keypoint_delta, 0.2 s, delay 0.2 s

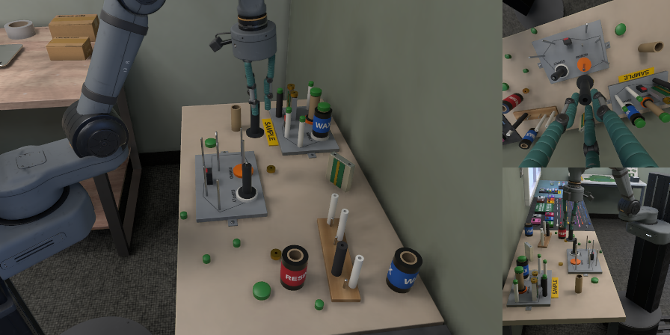R 21 487 862, 8 100 1, -56 4 83, 28. Base. Camera 718, 0 62 78, 100 0 0

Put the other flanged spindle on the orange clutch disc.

R471508504493501504501500492 B500500500
